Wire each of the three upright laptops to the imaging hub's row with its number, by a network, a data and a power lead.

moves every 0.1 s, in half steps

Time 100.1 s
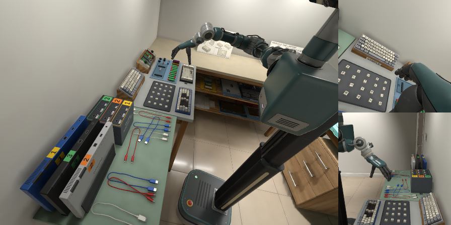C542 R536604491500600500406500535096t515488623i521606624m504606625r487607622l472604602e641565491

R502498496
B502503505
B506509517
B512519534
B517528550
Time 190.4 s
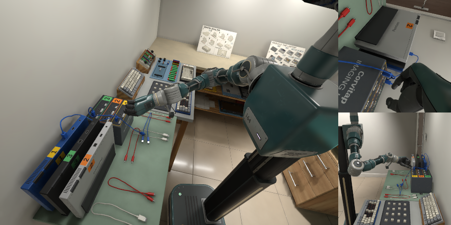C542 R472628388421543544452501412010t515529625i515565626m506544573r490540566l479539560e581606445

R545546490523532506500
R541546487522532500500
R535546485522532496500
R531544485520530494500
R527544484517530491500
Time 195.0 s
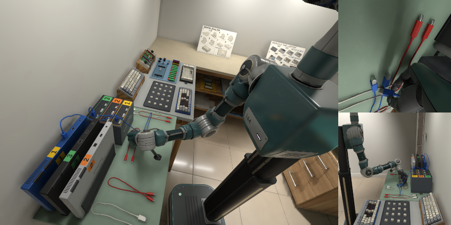C542 R489669386518539590427567485003t515534624i516559626m507544567r490540559l479540554e570637382

Rt501511497i502488496m500500497r500501497l500500498
R502490496500498502500t502517495i503483494m500500497l500501498
R503476490500496504500t502518494i503482493m500500497
R505460484498490506500t502519494i503482493m500501497r500501499l500501499
R504448478499486508500i503481492l500501499
R502436474499480512500r500501499e505500518
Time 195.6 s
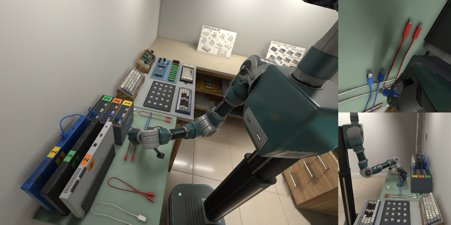C542 R489662383510540591425564480003t515534624i516559626m507545563r490542557l478542552e571638383

R502424470497476516500t502519493r499501499e506500522
R499412468495474518500r499501499e504498520
R493404464493472519500
R487400465491472519500
R483400465489472517500
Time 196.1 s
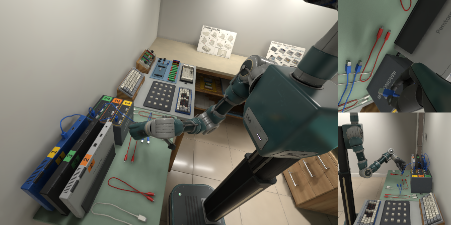C542 R486639374481544588424550459003t515534624i516558625m507545563r490543556l478542551e571637387

R479402466487474515500
R473404464487474513500
R467406465487474513500e438480505
R463408463485474511500e418464531
R459412463485474509500e412458533
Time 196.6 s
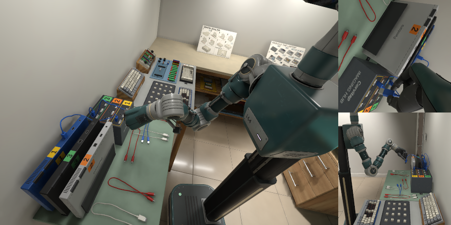C542 R478615364455551574432534435003t515534624i516558625m507545563r490543556l478542551e557632389

R455416462483474509500e418454523
R450422456483472507500e427456514
R446426454482470505500e436458499
R442436453480470506500e444458503
R440448449480468506500e451458510
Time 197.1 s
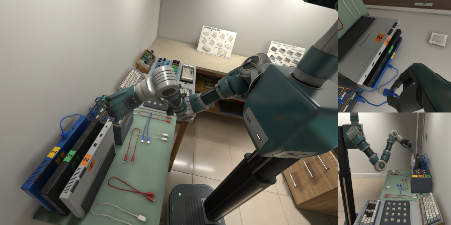C542 R463595353436557551449518416003t515534624i516558625m507545563r490543556l478542551e538620391

R438464449482468503500e462468505
R438482449482468503500
R439502447482468503500
R446522448484468505500
R456540457488474505500e505502510
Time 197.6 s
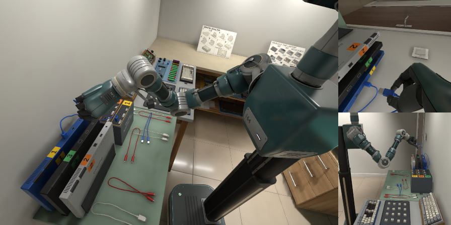C542 R446592338424561522475503403003t515534624i516558625m507545563r490543556l478542551e531615390

R471552470492482503500
R487546485496490502500
R497526492
hold
hold
